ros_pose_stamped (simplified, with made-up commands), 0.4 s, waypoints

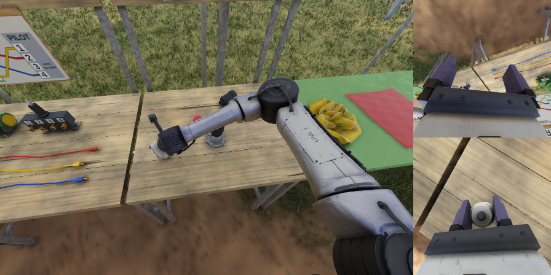R 612 -125 70, 62 12 -77, 18 -98 0, 42. L 380 441 385, 5 -2 -100, 90 43 4, 94. Base. Head -39 53. Camera 218 -47 590, 47 -38 -79, -63 -78 0
right_pose: {position: {x: 0.6119, y: -0.1248, z: 0.0704}, orientation: {x: -0.938, y: -0.087, z: -0.334, w: 0.032}}
right_gripper: {position: 0.0416}
left_pose: {position: {x: 0.3801, y: 0.4413, z: 0.3853}, orientation: {x: 0.535, y: 0.844, z: 0.005, w: 0.027}}
left_gripper: {position: 0.0940}
base: {forward: 0.0000, left: 0.0000, turn_left: 0.000}
head: {pan: -0.680, tilt: 0.918}

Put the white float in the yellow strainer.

right_pose: {position: {x: 0.5797, y: -0.2292, z: 0.1764}, orientation: {x: -0.943, y: 0.012, z: -0.332, w: -0.003}}
right_gripper: {position: 0.0384}
left_pose: {position: {x: 0.3800, y: 0.4413, z: 0.3852}, orientation: {x: 0.535, y: 0.844, z: 0.005, w: 0.027}}
